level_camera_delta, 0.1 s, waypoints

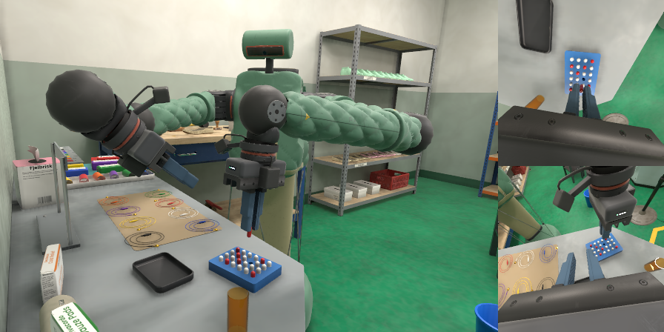R -110 144 550, 62 64 45, 59 0 -81, 22. L 9 226 548, -8 100 -5, 75 10 65, 8. Camera 322, 1 21 98, 100 -3 0

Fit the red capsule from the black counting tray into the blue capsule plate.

R501500500499500501500 L502521498501499497499
